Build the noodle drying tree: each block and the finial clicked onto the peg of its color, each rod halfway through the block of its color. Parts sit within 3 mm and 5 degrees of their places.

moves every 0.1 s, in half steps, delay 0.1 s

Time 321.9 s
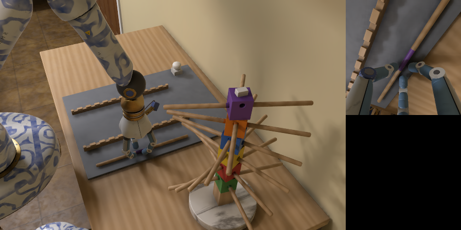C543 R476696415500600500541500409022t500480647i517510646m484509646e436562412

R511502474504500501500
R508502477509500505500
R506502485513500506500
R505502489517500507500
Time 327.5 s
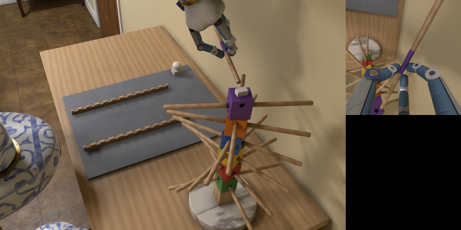C543 R533608417553585501585447502014t500485648i513507648m487509647e422549395

R500500500504502501500
R500500500504504499500
hold
R500498500504502501500
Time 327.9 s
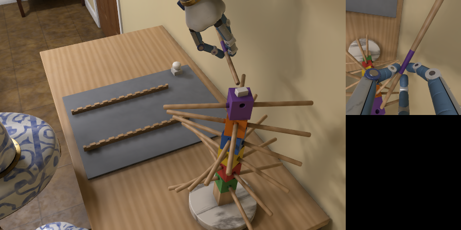C543 R534608417553585502585447500014t500485648i513507648m487509647e422549395

R502498501504504501500
R502500501504504499500
R500500500504504499500
hold
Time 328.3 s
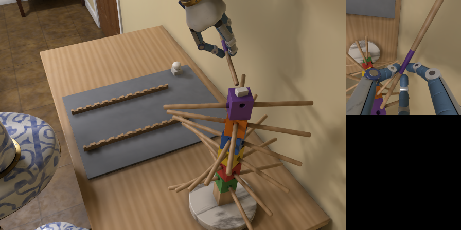C543 R534608417553585503585447496014t500485648i513507648m487509647e422549395

R501498498502502501500
R502500501502502501500
hold
hold
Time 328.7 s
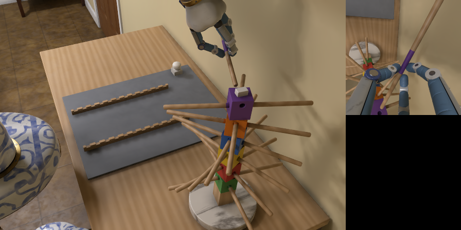C543 R534608417553585503585447494014t500485648i513507648m487509647e422549395

hold
R497496487
R497492474
R499492473
R501496480
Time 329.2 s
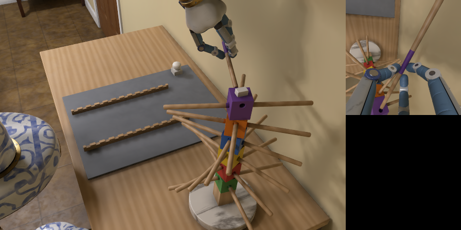C543 R534607414553585503585447494014t500485648i513507648m487509647e421548394

R504502485
R504504487
R503502488
R501500490
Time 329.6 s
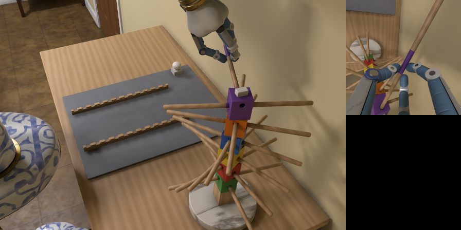C543 R534607411553585503585447494014t500485648i513507648m487509647e421548392

hold
hold
hold
R500500494
R501500488
